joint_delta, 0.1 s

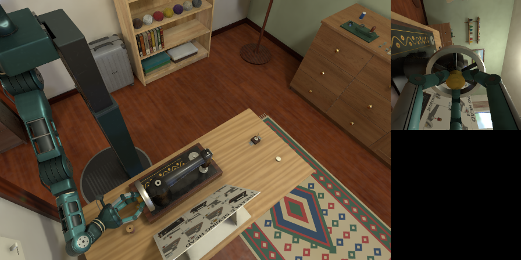R joints -77 54 24 48 -113 -78, -32 500 201, -100 4 0, 2 59 81, 30, tips 0 -23 151, 20 12 151, -21 12 151. Torso joints 624. Base. Camera -30 830 1113, -35 -42 -84, -79 61 3

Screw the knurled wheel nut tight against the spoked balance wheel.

R502502492496503493485t500508497i490494496m511493495 B500500500
